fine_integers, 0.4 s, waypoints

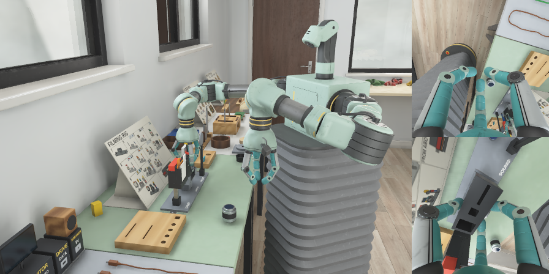R 497 -215 138, -2 -1 -100, -84 54 1, 46, tips 0 -42 147, 24 13 145, -20 14 145. L 424 280 254, 1 0 -100, 97 24 0, 18, tips 0 17 146, 15 -8 146, -15 -8 146. Base. Camera 842 1113 670, -29 -91 -30, -95 31 -2
49707,-21530,13775,14958,-27358,-19,4604,0,-4194,14652,2382,1268,14541,-1956,1413,14520,42404,27985,25420,19287,24718,19,1793,0,1715,14624,1455,-841,14620,-1474,-833,14635,0,0,0

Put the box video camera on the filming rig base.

49662,-21418,12832,14958,-27340,4,3137,0,-756,13360,1389,-822,13691,-637,-1127,13263,42426,27973,25416,19282,24715,10,1755,0,1698,14618,1471,-837,14617,-1500,-839,14642,-2,3,-1
